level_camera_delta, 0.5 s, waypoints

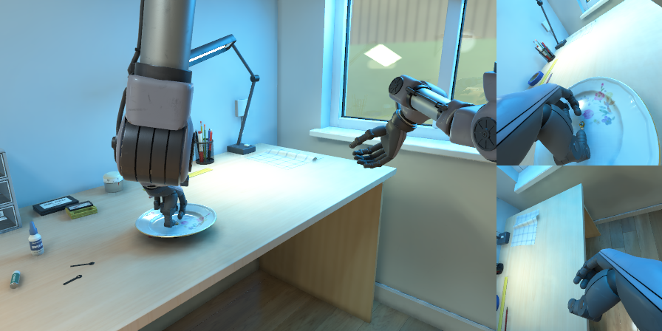R 298 252 977, -89 40 21, 45 75 49, 27, tips 15 26 124, 22 68 126, 5 68 125, -13 68 122, -33 69 110. L -198 405 848, 1 100 -1, -11 -1 -99, 14, tips 16 -26 108, 23 -67 109, 5 -44 74, -11 -40 66, -27 -37 59. Base. Camera 430, -1 29 96, 100 2 0

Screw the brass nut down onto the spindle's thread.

R500500501500500500501t500501500i500500500m500500500r500501500l501500500 L501500499500383501501t500500500i500500500m500500500r500500500l500499500
